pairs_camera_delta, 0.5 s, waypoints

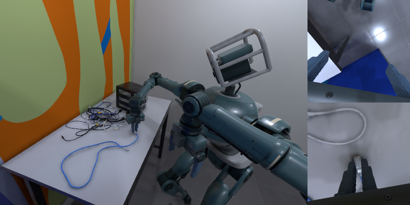R -127 182 972, -10 89 44, 86 -14 49, 11. L 95 192 496, -10 90 43, 48 43 -77, 110. Camera 618, 10 -90 -43

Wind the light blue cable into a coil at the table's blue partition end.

R: position x=+18 y=-37 z=+3 rotation rx=-0.7 ry=+6.6 rz=+3.2 grip=-11 | L: position x=-1 y=+0 z=+0
